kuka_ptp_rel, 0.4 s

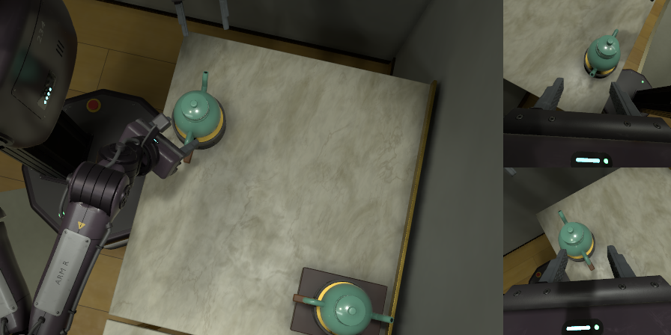R joints 68 56 -66 143 -65 -16 -75, 359 -21 246, 28 56 -78, 89 -45 0, 62. L joints 40 104 -41 142 -47 18 -105, 356 210 249, 23 -54 -81, -92 -40 0, 72. Torso joints 766. Base. Camera 559 -279 1393, -4 19 -98, 97 22 1

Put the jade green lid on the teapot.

END
